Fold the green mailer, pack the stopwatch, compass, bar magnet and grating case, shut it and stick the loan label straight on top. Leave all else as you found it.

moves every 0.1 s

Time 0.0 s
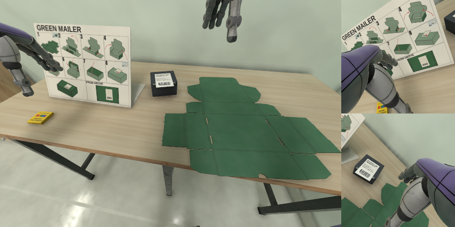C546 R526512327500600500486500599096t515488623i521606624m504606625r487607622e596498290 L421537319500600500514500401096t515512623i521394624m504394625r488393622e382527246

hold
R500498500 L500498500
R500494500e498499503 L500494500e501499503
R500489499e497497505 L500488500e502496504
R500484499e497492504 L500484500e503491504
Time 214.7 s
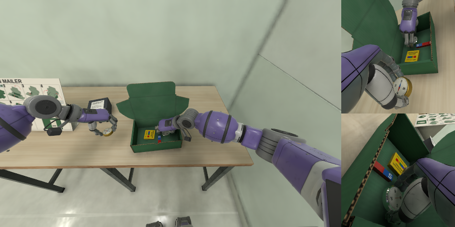C546 R494638348497594534400495505054t515511624i524581626m507579625r489542557e581578295 L431605327500600500420500439036t514483624i523432625m506432626r490457555e381547248

Rt500491500m499507500r500500506
Rt500494499r501499506
hold
Rt500500499r501499503
R500499500t500504500
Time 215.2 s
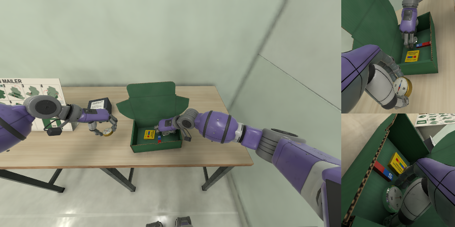C546 R494638348497594534400495505069t515502624i524586626m506586625r490540565e581578294 L431605327500600500420500439036t514483624i523432625m506432626r490457555e380547248

Rt500505501r500500501
R500492499500500499500
R500480498500500497500 Lt502480497m500511496
R499470498500500496500
R498464497500500497500
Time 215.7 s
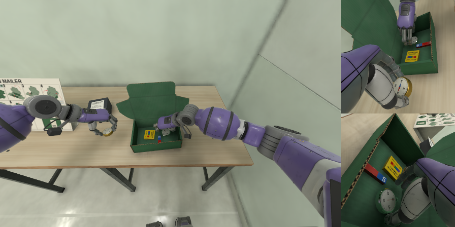C546 R494630347500594534400499505064t515507625i524586626m506586625r490540566e582575296 L431605327500600500420500439036t514484624i523433625m507432626r490457555e380547248

R497460496
R498459495
R499469496
R499487498
hold
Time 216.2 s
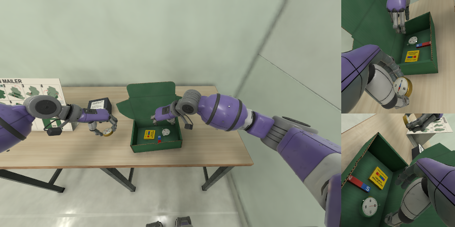C546 R493613345501594534400500505064t515507625i524586626m506586625r490540566e584570299 L431605327500600500420500439036t514484624i523433625m507432626r490457555e380547248

hold
R503500500499501500500 L503500500500501500500
R520499498495505501500 L519503501501507501500
R539499496491509502500 L538506501503513501500
R548499496489511503500 L547507501504516501500
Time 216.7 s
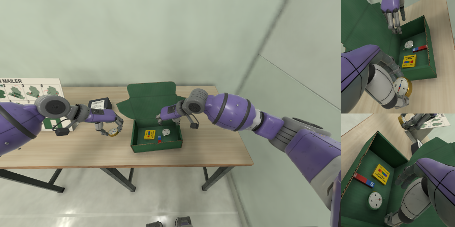C546 R502613344502596528401499512064t515507625i524586626m506586625r490540566e591568296 L440607327499600502415501448036t514484624i523433625m507432626r490457555e383550252

R548498495489511503500 L547507501504516502500
R548498495489511502500 L546507501504516502500
R548499495488512502500 L547507501504516501500
R548499496488511503500 L546507501504516501500e520510528
R546499496489511503500 L544507501503515501500
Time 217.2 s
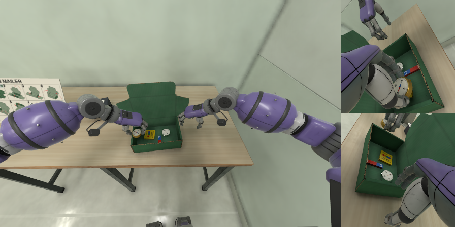C546 R529612341501600506406499534064t515507625i524586626m506586625r490540566e608560284 L465611328498599510403501477036t514484625i523433625m507432626r490457555e392557267

R527499498494506501500 L525503501502509501500
R509500499497502500500 L508500500
L500500500
hold
hold
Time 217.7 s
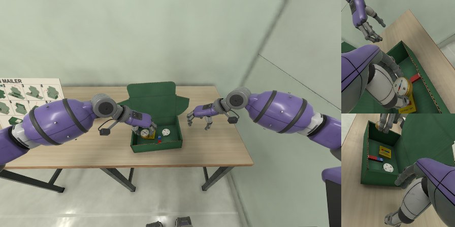C546 R535612340500600500408500539064t515507625i524586626m506586625r490540566e611558281 L472612329498599512401500485036t514484625i523433625m507432626r490457555e396559271

hold
L499519500
L499538499
R500500500 L500544499
L500540500
